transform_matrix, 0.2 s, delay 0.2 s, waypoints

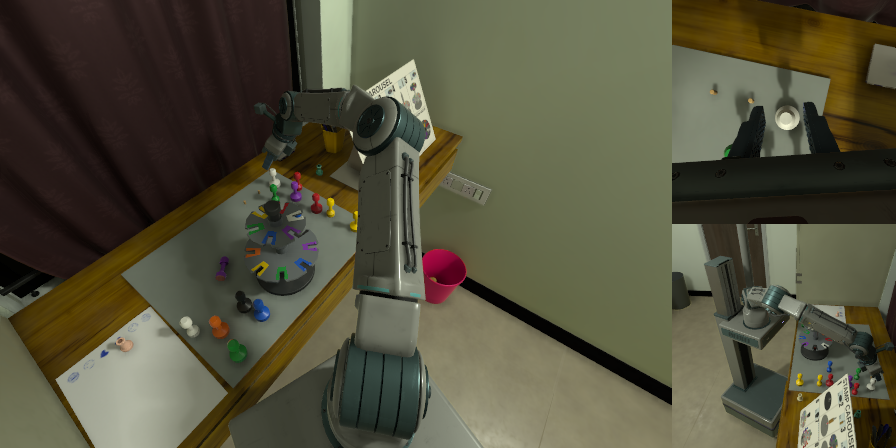R 758 -121 104, 37 31 -88, 62 -78 -1, 38. Base. Camera -9 109 696, 56 -34 -75, -52 -85 0
matrix: 0.686 0.624 0.373 0.758 0.543 -0.781 0.308 -0.121 0.483 -0.009 -0.875 0.104; gripper: 0.038
base: 0.000 0.000 0.000

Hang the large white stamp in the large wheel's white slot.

matrix: 0.688 0.620 0.377 0.759 0.541 -0.785 0.303 -0.121 0.483 -0.004 -0.875 0.095
